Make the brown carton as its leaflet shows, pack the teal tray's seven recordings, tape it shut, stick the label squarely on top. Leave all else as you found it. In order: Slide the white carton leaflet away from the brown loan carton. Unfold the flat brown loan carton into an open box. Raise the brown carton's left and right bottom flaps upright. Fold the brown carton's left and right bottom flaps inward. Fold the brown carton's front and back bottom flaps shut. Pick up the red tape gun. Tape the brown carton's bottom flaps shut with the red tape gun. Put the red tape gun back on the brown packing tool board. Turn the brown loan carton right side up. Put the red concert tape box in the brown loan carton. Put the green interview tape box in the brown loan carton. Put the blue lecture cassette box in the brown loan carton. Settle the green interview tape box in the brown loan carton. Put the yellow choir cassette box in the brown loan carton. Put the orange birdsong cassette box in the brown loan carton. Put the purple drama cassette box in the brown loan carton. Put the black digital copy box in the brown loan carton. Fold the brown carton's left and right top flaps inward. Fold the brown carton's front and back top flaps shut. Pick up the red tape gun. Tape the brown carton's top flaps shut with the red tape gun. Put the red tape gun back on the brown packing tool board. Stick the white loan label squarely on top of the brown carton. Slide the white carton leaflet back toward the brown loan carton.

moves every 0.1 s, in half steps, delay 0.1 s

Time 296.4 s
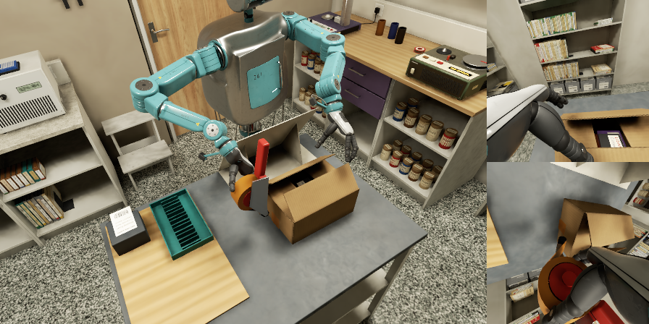C544 R491686406514526404572563528096t516489623i521609621m504608626e408634476 L567685445467587462423499564096t516512623i521396625m504394626e581639551

R514542511 L502572499t500491502i500508501m500508500
R510518505501500496500 L501548502t499492501i500511501m500500499
R507506504 L501534502t499493501i500502500m500501500
R506506505 L501534502i500496499
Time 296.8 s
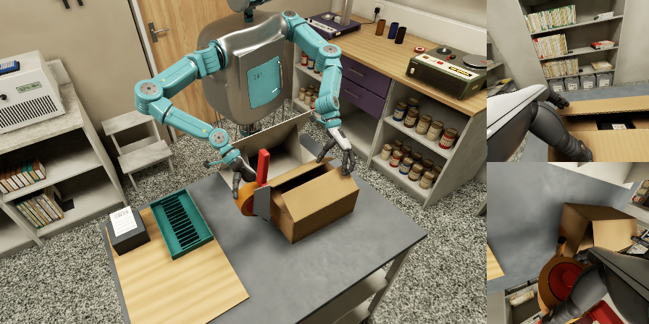C544 R493695408514527405575560528096t517489623i521609621m504608626e411635474 L568700445467586462423499564089t516505625i521405627m505397625e578648550

R505508503502500499500 L500534500t499493501i500498500m499505501
R505508503 L501538502t498493501
R507506502 L501538502501500502500t498494501i500504501m499505501e486528502
R507506502499500498500 L500538500t497494500i500503500m499504501
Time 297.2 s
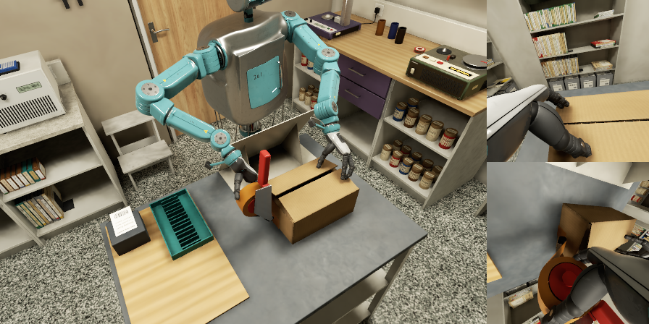C544 R494697409515528405575559529096t517489623i521609621m504608626e412635473 L568706445468586461423500564083t518499626i521404627m505397625e576652550

L498530501t497493500i500503500m499504501
R502502499
Rt497532503i500482504 Lt497490500i500503500m498505501
Lt497489500i500504500m498506501
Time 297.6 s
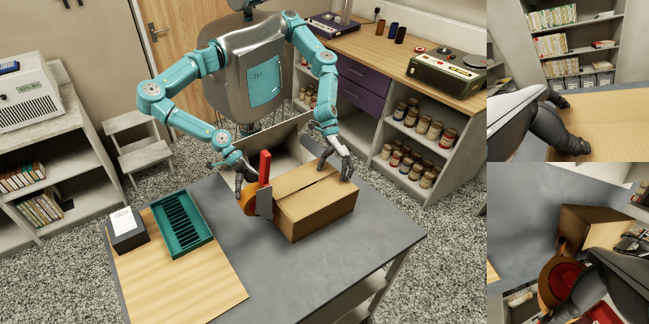C544 R495698409515527405576559529096t517489623i521609621m504608626e413635472 L568708445468586460423501564079t519497626i521407627m506398624e575654551

Lt497488500i500505500m498507502
Lt497488500i500506500m498508502
Lt497488499i500506500m498509502
R503500495 Lt497488498i500505499m498511501
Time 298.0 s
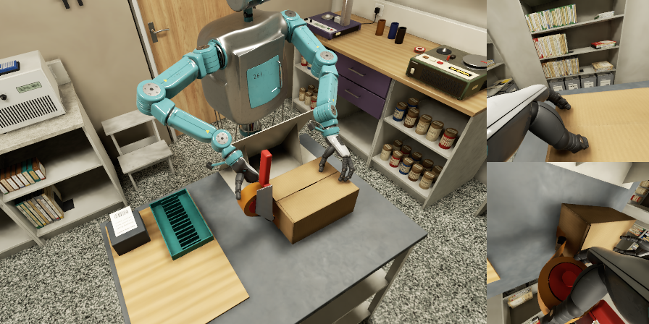C544 R495698409515527405576559529096t516489623i522608621m505608626e413635472 L568708445469586460423502564067t519489626i521413627m506400624e575654551

Lt498490498i500506499m498513501
Lt498494499m498515501
Lt498503500i500499500m498512501
R499500498 Lt497508501i500495500m498510502
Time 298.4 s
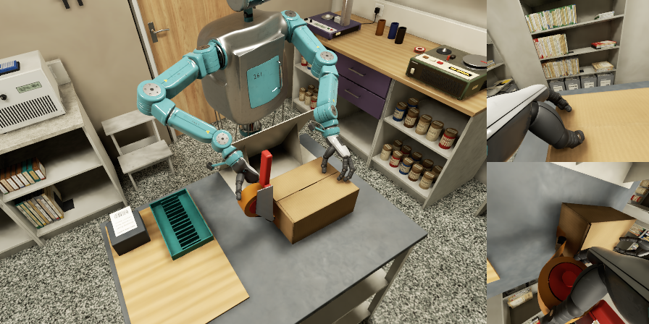C544 R495698409515527405576559529096t516489623i522608621m505608626e413635472 L569708444469586460423502564053t518479624i521420626m507402624e575655551

Lt497511501i500493500m497509502
R508500500 Lt497513500i500493499m497507501
R522502504501498496500 Lt497511500i500495500
R532502509 Lt498509500i500496500
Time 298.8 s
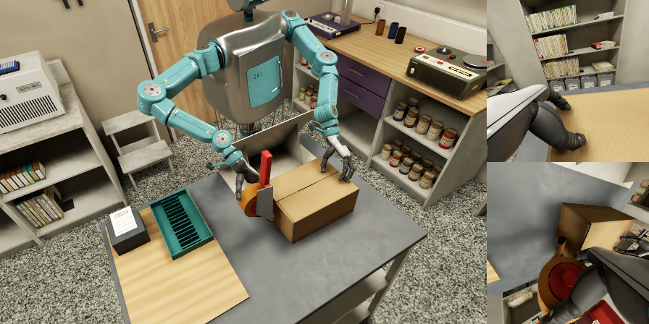C544 R496698409515527405576559529096t516489623i522608621m505608626e414635472 L569708444469586460423502564063t518487625i521414626m507402624e575654551

R531502514501498498500 Lt498507500m497507502
R524498511
R520498511 Li500499500m497506502
R517496507t503532503
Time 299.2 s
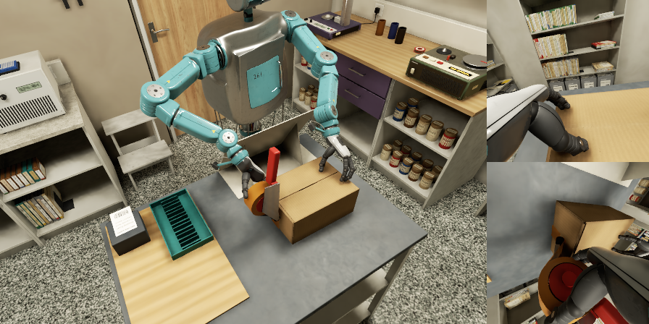C544 R500698410516527405576558529096t512489623i524608621m506608626e417635470 L569708444469586460423502564072t517493625i521410626m506401624e575654551

R515490508501498498500t505532503i496484503m497473501 Lt498502500i501500500m498508502
R515478508500498500500t507532503 Lt498500500i500502500m498508501
R516464510501498502500 Lt498499500
R517454509499498502500t507532503i495484503 Li500502500m498508501
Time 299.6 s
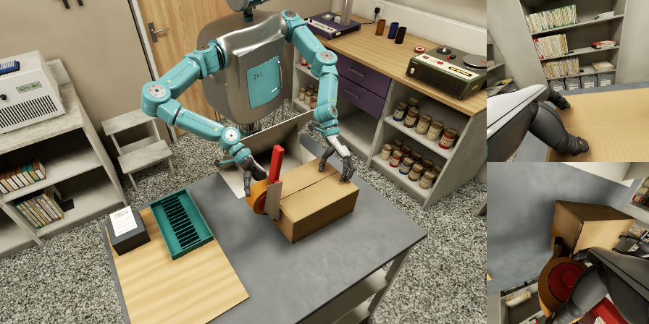C544 R502696411514526404574561528096t512489623i525607621m506608626e418635469 L569708444469586460423502564072t517494625i521410626m506402624e575654551

R522452512497498505500
R515458508497498505500t506532503i495483504 Lt498500500i500499500
R502466499497498505500 Lt498501500
R497464497497498505500 Lt498502500m498507502
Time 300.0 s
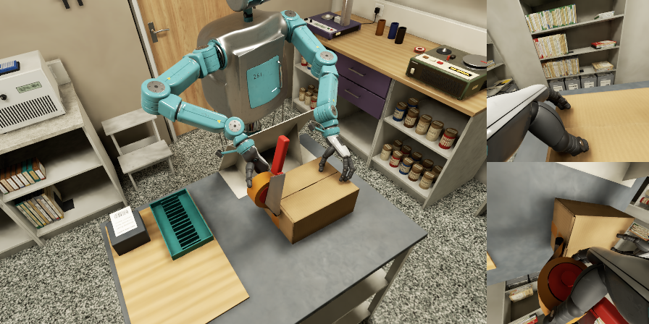C544 R503688412512523403569568525096t515489623i524608621m505608626e419632469 L569708444469586460423502564072t517493625i521411626m506401624e575654551

R505454503496498507500
R520454511496498507500 Lt498501500m497508502
R534468517496500507500 Lt498499500i500501500
R539492518496500507500t497531503m501474501 Lt498498500i500502500
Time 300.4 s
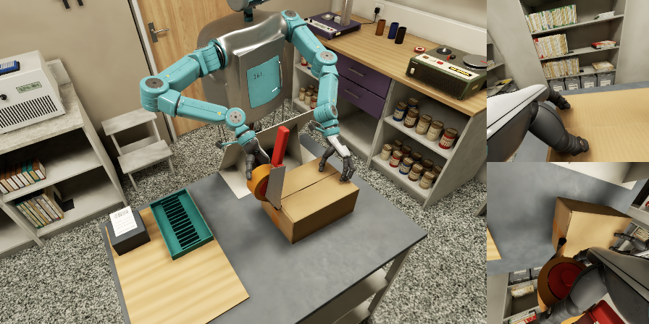C544 R505679413512521403564573524096t521490623i520609620m503608626e419629469 L569708444469586460423502564072t518493625i521410626m507401624e575654551

R534516517494500508500
R526524511494500508500t495531502m502474501
R522520510496500507500 Lt498500500
R525516513498500507500t495531502i501482504 Lt499507499i500496499m498507501
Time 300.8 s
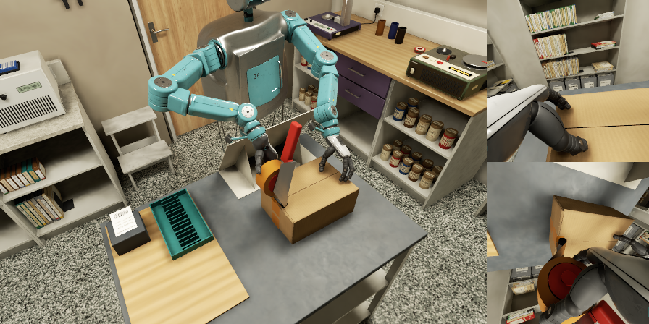C544 R511680416511517402560578520096t520490623i520609620m503608626e427628465 L569708444469586460423503564070t516492625i521412626m507401624e575655551

R532516517498500509500 Lm497509501
R540516521497500511500t496531502 Lm497511501
R545516524497500511500 Lm497512502
R545516524499502511500 Lm496513502
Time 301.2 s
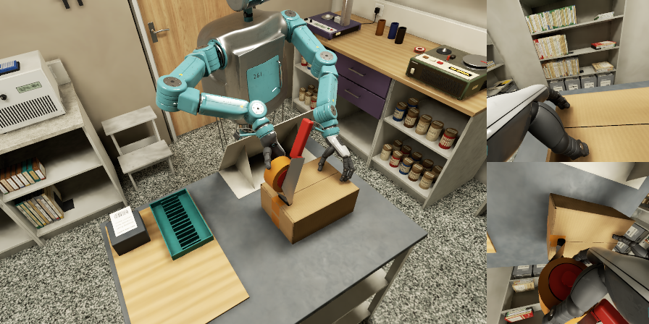C544 R518679420510514402556581517096t515489623i521608621m503608626e436627462 L569709445469586459423503564078t515498624i521409625m507401624e575655551

R543516525499502511500 Lm496515502
R543516525498500509500 Lm496516502
R545516524498500509500 Lm496517502
R535514519500500506500 Lm495517501
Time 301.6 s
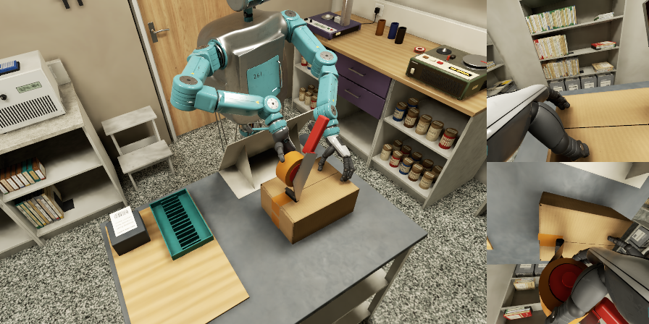C544 R528679425509511401550585514096t512490623i522608621m503609626e449626460 L569708444470586459423503564078t515499624i521408625m507402625e575655551

R517514509501500504500t504531503 Lm495518501
Lm495519500
Lm495519500
Rt505532503i498483504 Lm495520500
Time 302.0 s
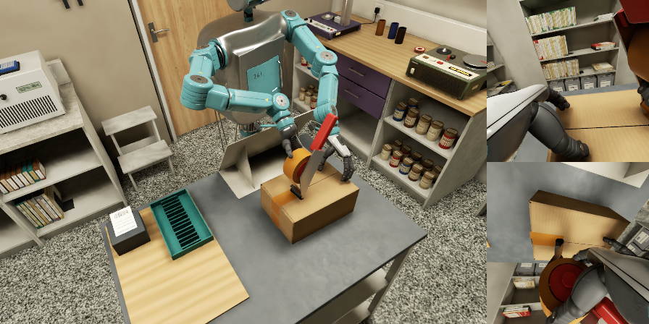C544 R533680428509510401547587513096t511489623i522608621m504608626e455625460 L569708444470586459423504564078t515499624i521408625m505403625e575655551

R498512501506502500500 Lm496521500
R502508506512510498500t506532503 Lm496521500
R507506515516518497500 Lm496521499
R515510516513514500500 Lm497521499
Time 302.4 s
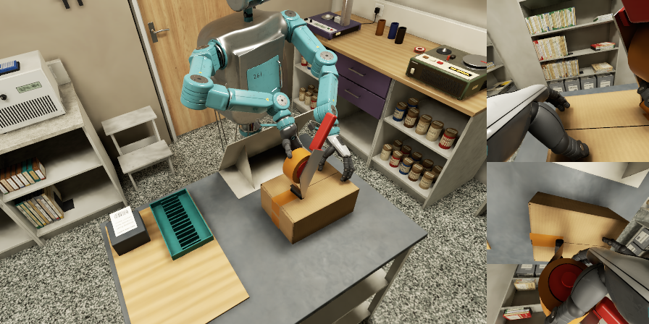C544 R533679428506512401548587514096t514489623i522608621m503608626e456625460 L569708444470586459424504564077t515499624i521408625m504405625e575654551

R520514517505506503500 L492518509t500503500i500497500m497518500
R513516509 L498490515505504503500t500504500i500495501m497513501
R505516503 L512464526501510498500i500496500m497509501
L540458542492522488500m498499501
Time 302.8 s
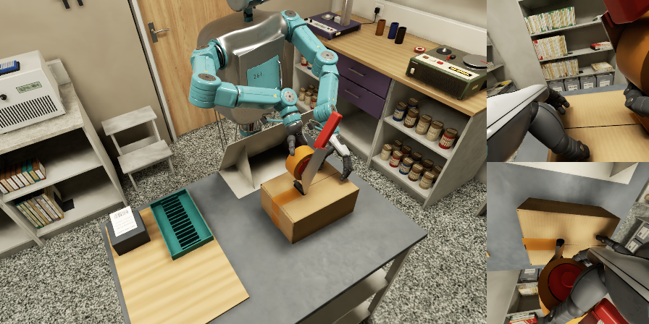C544 R536679431500515401548586513096t515489623i521608621m503608626e462625461 L568707445469586460424503565075t515501624i521405625m502418625e577654551

L561474563483532480500m502487500
L569490577478536475500m503485499e606498595
L570496579477538473500m503488499
L568494580479540473500
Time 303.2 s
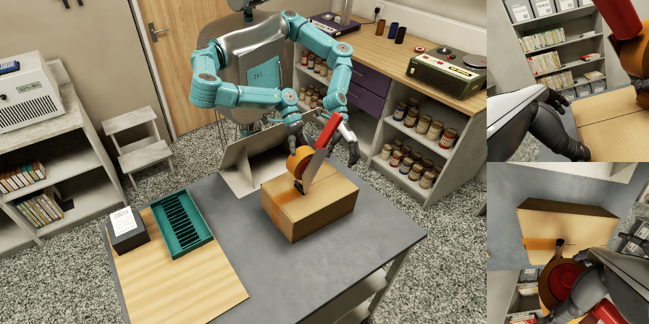C544 R536679431500516401548587514096t515489623i521608621m503608626e463625461 L579702457473586457440520577081t515503624i521404625m503409626e597653566

L565496576479540473500
L549500567477540473500
L525508555477540472500
L488520535477540472500
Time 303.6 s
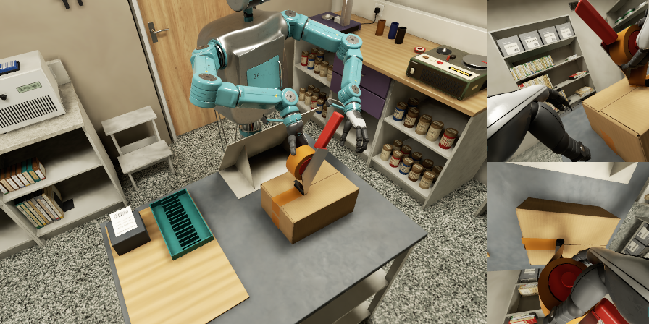C544 R536679431500516401548587514096t515489623i521608621m503608626e463624461 L592700472477584450469542585084t515503624i521404625m504404625e610654585

L455528516477540472500
Rt504532503i498484504 L435532505477540472500
L432532502475538472500
L432534502475538472500
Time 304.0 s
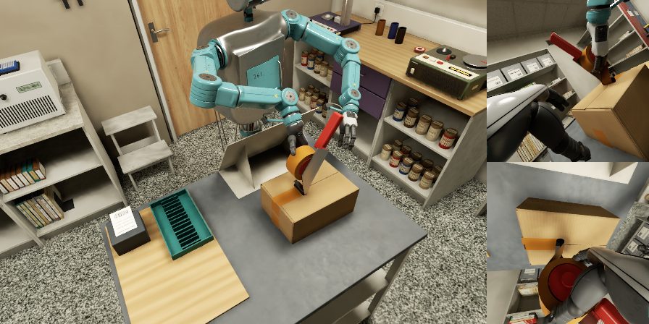C544 R536679431500516401548586514096t515489623i521608621m503608626e463624461 L584705477479579443504560580084t515503624i521404625m504404625e609663592

L433536499477538472500
L438540481482532476500
L447546464487522485500
L468550470493512492500
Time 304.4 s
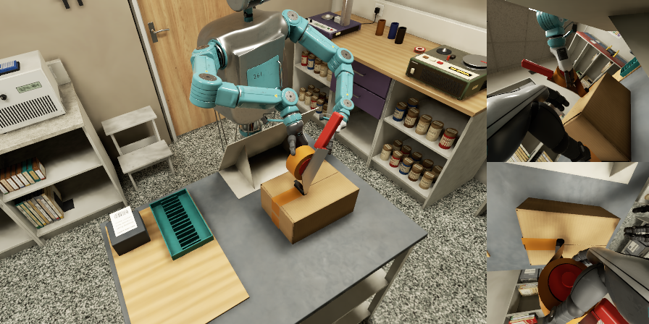C544 R536679431500516401548587514096t515489623i521608621m503608626e463624461 L570712477478573436536568564084t515503624i521404625m504404625e602673589

R501516502 L488548487
R524516516501500504500 L501530498500500500500
R550516529498500509500e571502512
R567518536498500509500e587500520 Li501504501
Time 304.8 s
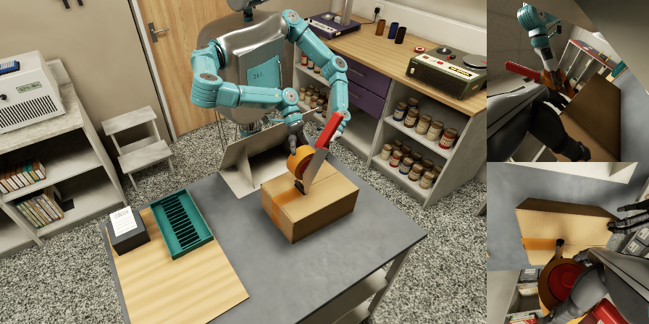C544 R538679432499515401547587513096t515488623i521608621m503607626e465624461 L566719473477571434542569559086t515503624i521400624m504402625e596678584

R570518537498502509500 Li501505502m500503500
R568518538497500509500 Li501506502
R568518538497500511500 Li500507502m500504501
R568520538497500511500 L501510498i501508502
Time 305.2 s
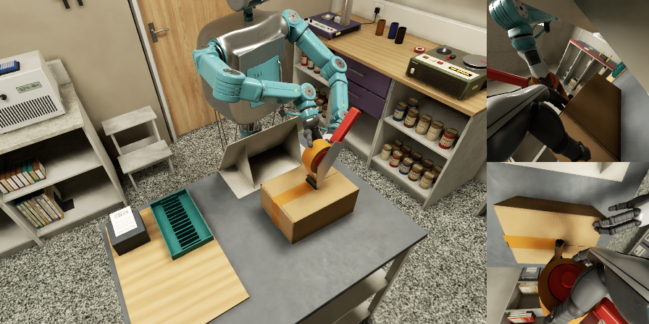C544 R552680440498511401541591509096t514488623i521608621m503608626e483624466 L566720473476571433542569559087t515503624i521400625m504402625e595678584

R570520537497500511500 Lm501504501
R570520537497500511500 Li501508501
R570518537497500511500 Li500509501m501504500
R570518539497498509500t507533504i496485503m500475501 Lm500504500
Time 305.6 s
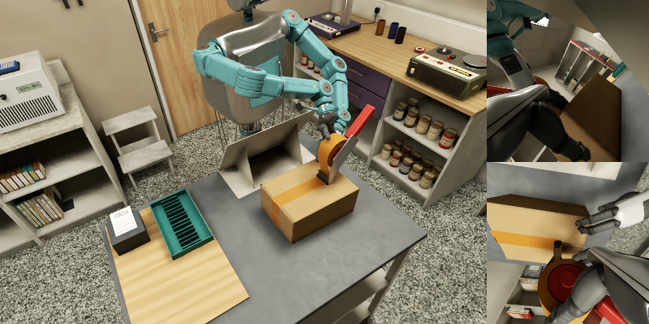C544 R566681447496506400531595504096t513488623i522607621m504608626e500628475 L566719473476571433541570559086t515503624i521401625m504403626e595678584

R565516537497498509500 Li500509501m500504500
R540514523t508533504
R515510508 Li501509502
R502508499 Li501510502
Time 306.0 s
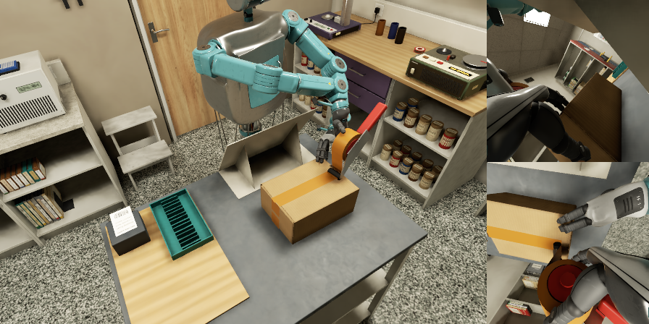C544 R578682454496501400523597500096t514487622i521606621m503607626e513632487 L566719473476570433541570559085t515503624i521402625m504403625e595678584

hold
hold
R499508496 L499514498i500510501 B500500501
R491508490503502497500 L493512496504502499500i500511501 B501500504
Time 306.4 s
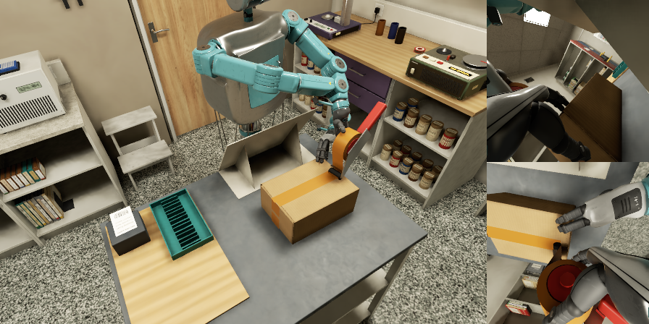C544 R578682454497501400523597500096t515487622i521606622m503607626e513633487 L566719473476570433541570559084t515503624i521402625m504404625e595678584

R479508487503504497500 L483512493504504499500 B502501509
R469508482503506497500 L476514489506506498500m500503500 B503501514
R463508482503508497500 L469514486505506496500i501510502 B504501517
R458508479503508497500 L464514486503506497500i501511502 B504500519
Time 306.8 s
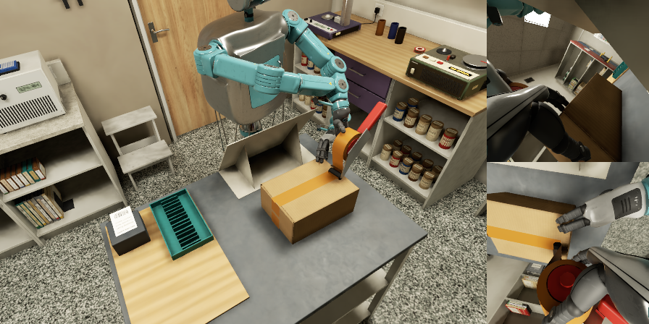C544 R578682454497501400523597500096t516487623i521606622m503607626e514632485 L566719473475570433541570558084t515503624i521403625m504404625e595678584

R458508477503508497500 L464514486504508499500 B504500519
R458508477505508496500 L464514486506508498500m500502500 B504501519
R461510481505508496500 L467512487506506498500 B504501517
R468510483503508497500 L474514489503504497500 B504500514
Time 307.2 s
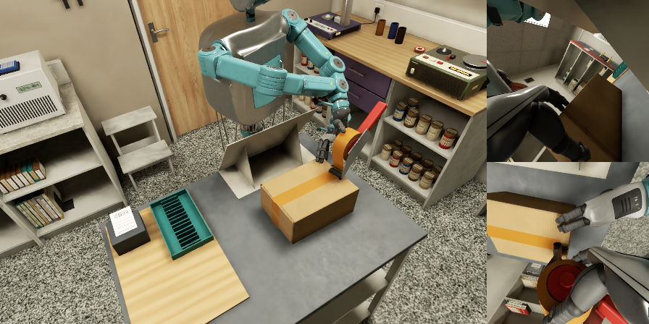C544 R578682454497501400523597500096t516487623i520606621m503606627e516631479 L566719473475570433541570558084t515503624i521403625m504404625e593678584

R477508486 L483514491503504497500i500512502 B503500510
R486508489 L492514494 B501500505
R494508494503502497500
Li500512501
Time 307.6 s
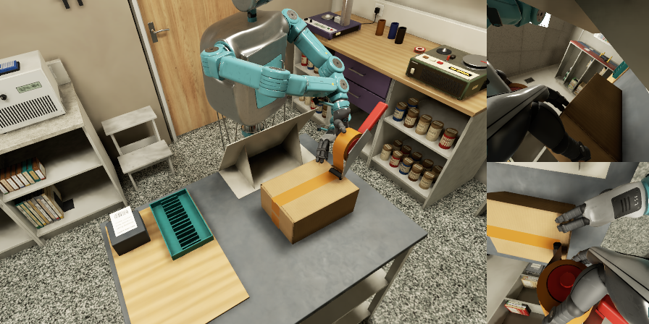C544 R578682454497501400523597500096t516487622i520606622m503606627e518630476 L566719473476570433541570558084t515503624i521403626m504404625e592678583

L501514498m500501500
R499510496 Li501512501
Rt503534504i498487503m502477501
hold
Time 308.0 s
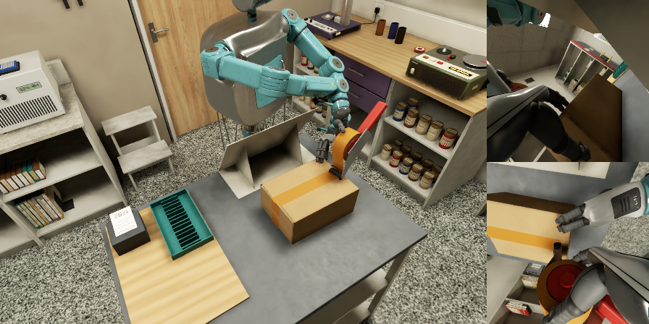C544 R578682454496501400523597500096t516487622i520606622m503606627e517630476 L566719472476570433541570558083t515503624i521404625m504405625e592678583

hold
R504492493505504503500 L501502498500500500500
R505484490511508507500 Lm501500500
R503486491509512503500t502534504i499487503 Lm500499500
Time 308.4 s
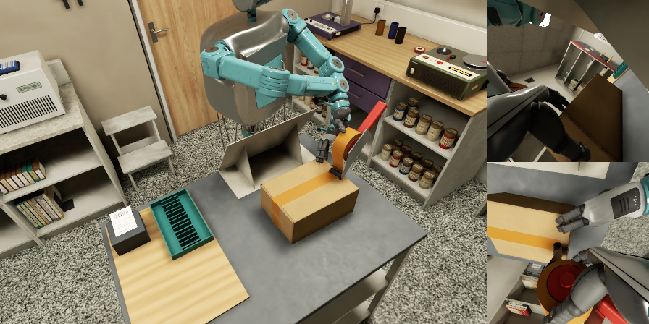C544 R578682454496502400522598501096t517487623i520607621m503607627e518630477 L566719472475570433541571558082t515503624i521405625m504405625e592678583

R498492501506514498500
R495496504503516497500t498533503 Li500507501
R494496502501516498500
R496500501499512498500 Li500506501
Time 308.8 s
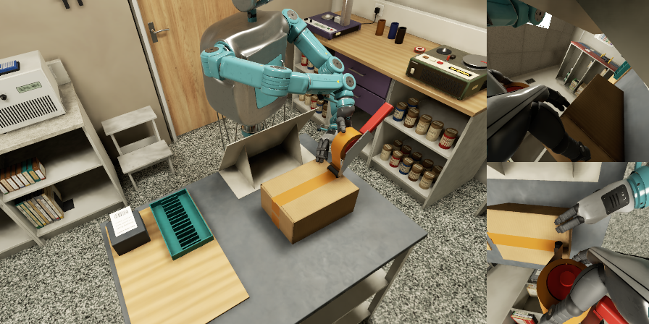C544 R578680454486507401521598504096t519489623i520608621m503607627e519630478 L566718472475569432541571557082t515503624i522407626m504404625e592678583

R498500501t497532503i500485504m501474501
Li500506501
Li500505501
hold
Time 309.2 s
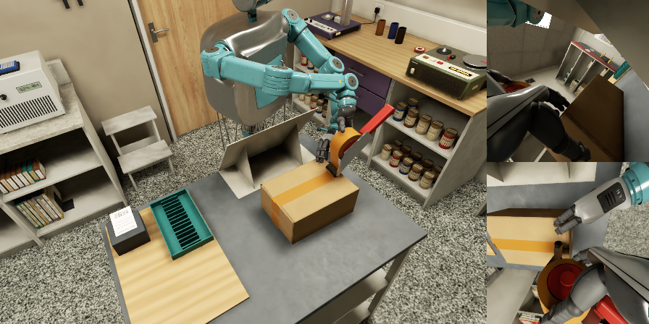C544 R577680454481507402522598503096t517490623i521609621m504608627e520630479 L566718472475569432541571557082t515503624i522406626m504404625e592678583

R500506500500498500500 L500510500i500505500
R498518499498496501500 L500516500i500505500
R502522501498494501500t498531503 L500518500i500505500
R516514510498496501500 L500516500i500506501
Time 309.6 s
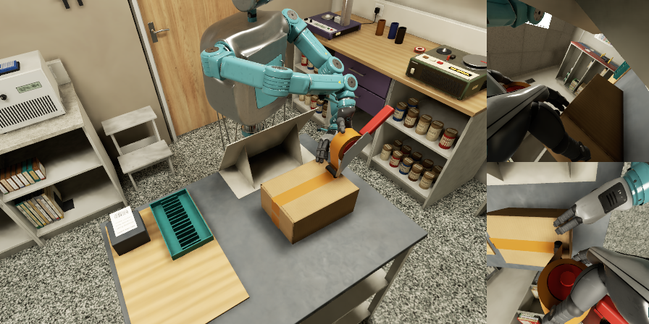C544 R577681454482506402521598502096t515490623i521608621m504608627e520631479 L566719472475569432541571557083t515503624i521404625m504404625e592678583

R529510514501498502500
R534508517
R534500517502500499500
R531490518500500500500t505532503m500474500e522512531
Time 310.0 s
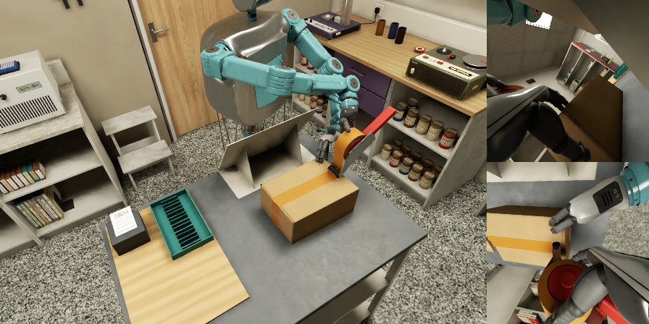C544 R581682456483504401519598500096t511489623i522607621m504608627e524633484 L566720472475569432541571557085t515503624i521402625m504403625e591679583

R532488517501500502500e521518533 Li501509502
R534494517499500502500e520524540
R527514515499500502500e520534540
R515534508497498503500e511542528 Li501510502m501502501
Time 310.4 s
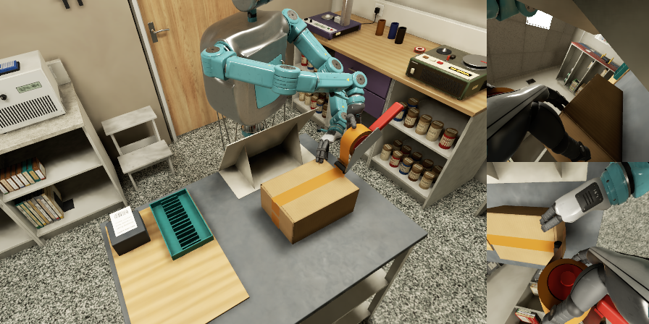C544 R588681460483503402517599500096t516491623i521609621m504609626e529637492 L566720472475569432541572557085t515503624i521402625m504403625e591679583

R499538496497498503500e500540508
R484526488499500504500e488530487
R479514487499500502500e485522477
R484510488e488516483 Li501510501
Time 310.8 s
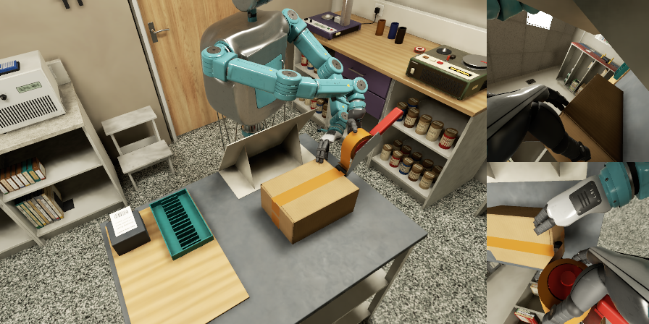C544 R589687460483502401514599499096t517491623i520609620m503609626e530645495 L566719472474568432541572557084t515503624i521403625m504403626e591679583

R489516491e496518495 Lm500502500
R491528492e497528503 Li500511501
R494542494t496530502i501483504m503473501
R494550494 Li500512502
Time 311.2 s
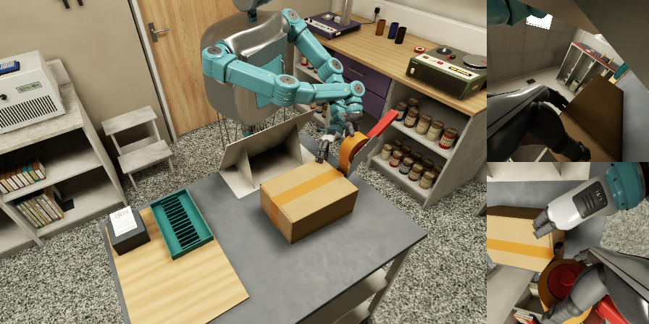C544 R587691460484502401515599499096t518491623i519610620m501609626e528649493 L566719472474569432541572557085t515503624i521402625m505403626e591679583

R494540494t495530502e501532518 Lm500503499
R494520494
R492506494t494530502m504472501
Li500513502m499502500
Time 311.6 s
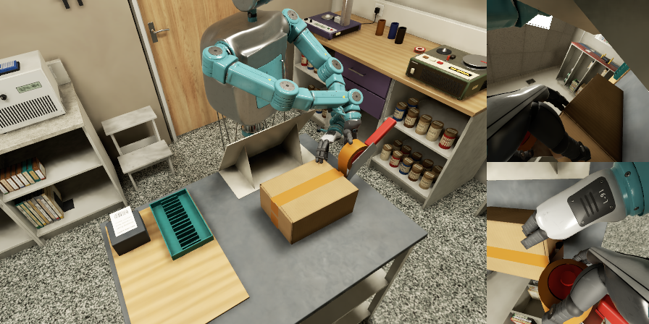C544 R587698459484502401515599499096t517491623i519610620m501609626e528655495 L566719472474569432541572557084t515503624i521402625m504403625e591679583

hold
R499498496t494530502i502482505
R521490506500504500500
R543482518506506492500 Li501513501
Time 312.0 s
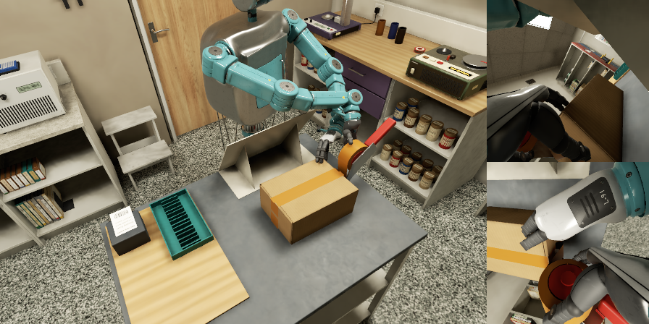C544 R588699460484502401516599500096t516491623i519610620m502609626e528655495 L565719472474569432541572557084t515503624i521403625m504404625e591679583

R554470527513504475500 Lm500501501
R550460529520502463500 Li501513501
R529442514523500458500 Lm501501501
R506426500523500458500t502530503i498483504m500471501
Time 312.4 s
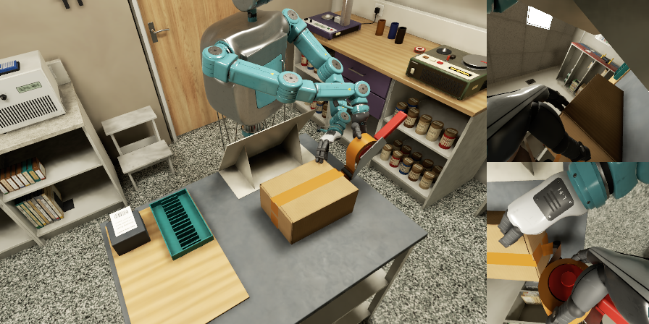C544 R597694464482513402531595507096t511491623i522609621m505610626e532651502 L565719472474568432541572557084t515503624i521403625m504404625e591679583

R481410487519500461500
R462404478517500468500e438466400
R447404470513500475500t503530503m499472501e435464409 Lm500501500
R440410466511500480500
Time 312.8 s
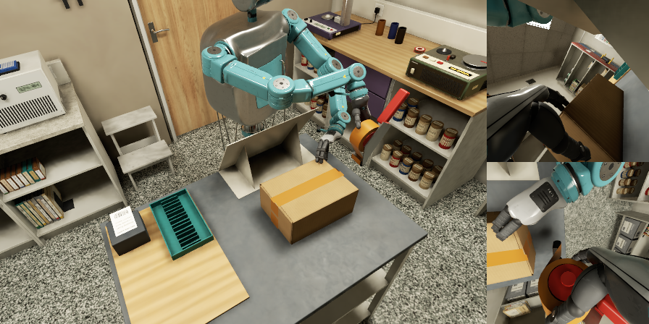C544 R595678463489531406555581520096t512491623i522609621m505609626e522645483 L565719472474568432541572557084t515503624i521403625m504404626e591679583

R432422460508500485500
R422434457505502488500
R412454451504502493500
R409470448 Li500513501m500500499
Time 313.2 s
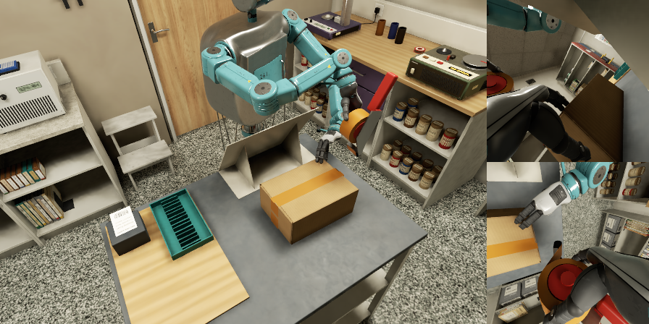C544 R581662456493538408564573525096t515490623i521609621m504609626e507640468 L565719472474569432541572557084t515503624i521403625m504404626e591679583

R405480447
R407484449 L505510503i500514502
R427488451500498500500 L515476508507498496500
R451492454502496499500 L529438512509498495500t500502500i500512502m500499500
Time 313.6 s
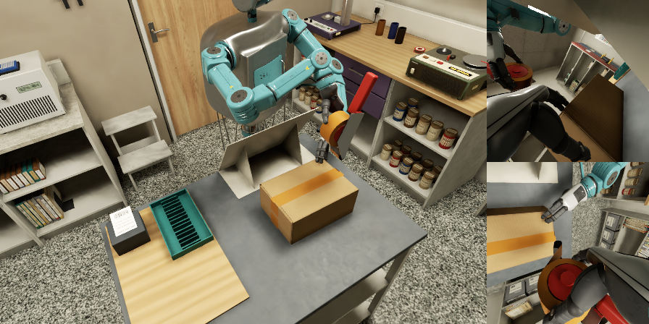C544 R562657445494539408565571526096t515490623i521609621m504609626e489640458 L565719472474569432541571557084t515503624i521403625m504404625e591679583

R466492458501494498500 L552414512506496498500t500507499i500502502m500493500
R469492459501494498500 L564412504503494503500t500509499i500486500m500490501
R466492458501494498500 L562416483500484508500i500483498
R466494458501494498500 L550416460500474513500i500486496
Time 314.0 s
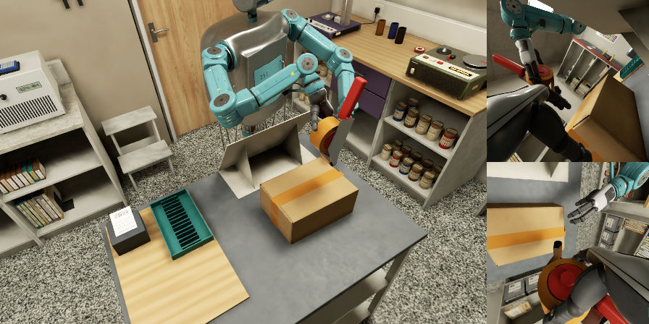C544 R554656436498540408565570529096t515490623i521609621m504609626e477640455 L575705474477572434540569561091t515509624i521408628m504397625e602667587

R466494458501494498500 L544416445499468517500
R467492460503494497500 L541416442499466519500
R467490460503494495500e447492497 L540414444500462521500
R467492460501492496500 L537410449503460524500
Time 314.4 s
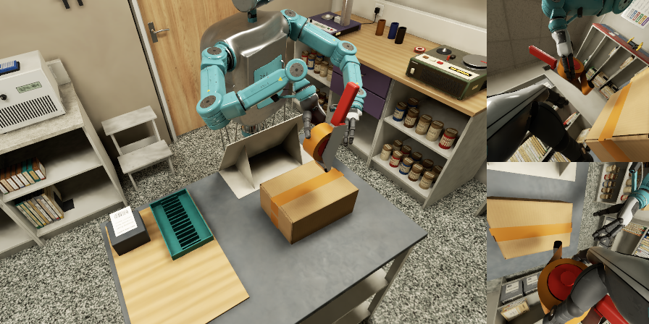C544 R547655427503542409565569534096t515490623i521609621m504609626e467640454 L585688463484569430518572567096t515512623i521398625m504394626e603659583

R466492458501492498500 L534410454504460528500
R466492458501494498500 L529410458507460531500
R469492459501494498500 L523414466510460534500
R467494460503494497500 L513418473513462536500
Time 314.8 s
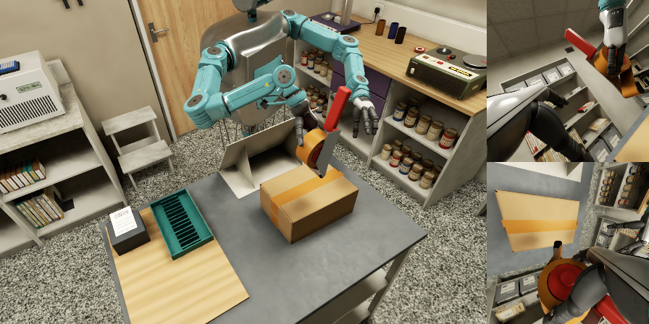C544 R540653419509543410564567538096t515490623i521609621m504609626e457638454 L592669453490569429484570570096t515512623i521398626m504394626e602649576

R467492460503492495500 L501426483515466537500e484424469
R466492458501492496500 L491432492517468537500
R467492460501494496500 L478438503522472537500
R467492460501494498500 L463444509526476538500
